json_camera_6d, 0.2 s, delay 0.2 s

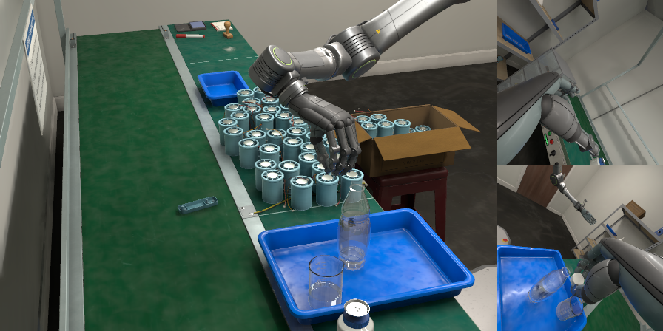R 187 0 1314, 17 96 23, 82 -1 -57, 22, tips 18 33 148, 25 74 150, 4 72 149, -15 65 145, -33 68 130. L 850 185 907, -99 -14 10, 16 -50 85, 114, tips 18 13 147, 25 -124 148, 5 -124 149, -15 -125 145, -33 -123 122. Camera 894, -2 -88 -48
{"right": {"position": [0.187, 0.000, 1.314], "rotation": [0.547, -0.285, 0.788, 0.820, -0.006, -0.572], "gripper": 0.022, "thumb": [0.018, 0.033, 0.148], "index": [0.025, 0.074, 0.150], "middle": [0.004, 0.072, 0.149], "ring": [-0.015, 0.065, 0.145], "little": [-0.033, 0.068, 0.130]}, "left": {"position": [0.850, 0.185, 0.907], "rotation": [0.065, -0.858, -0.509, 0.158, -0.495, 0.854], "gripper": 0.114, "thumb": [0.018, 0.013, 0.147], "index": [0.025, -0.124, 0.148], "middle": [0.005, -0.124, 0.149], "ring": [-0.015, -0.125, 0.145], "little": [-0.033, -0.123, 0.122]}}

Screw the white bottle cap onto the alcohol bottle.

{"right": {"position": [0.224, -0.002, 1.313], "rotation": [0.466, -0.275, 0.841, 0.859, -0.088, -0.505], "gripper": 0.007, "thumb": [0.020, 0.053, 0.142], "index": [0.024, 0.061, 0.146], "middle": [0.005, 0.066, 0.147], "ring": [-0.015, 0.065, 0.145], "little": [-0.033, 0.069, 0.130]}, "left": {"position": [0.850, 0.185, 0.907], "rotation": [0.065, -0.859, -0.508, 0.158, -0.494, 0.855], "gripper": 0.114, "thumb": [0.018, 0.013, 0.147], "index": [0.025, -0.124, 0.148], "middle": [0.005, -0.124, 0.149], "ring": [-0.015, -0.125, 0.145], "little": [-0.033, -0.123, 0.122]}}
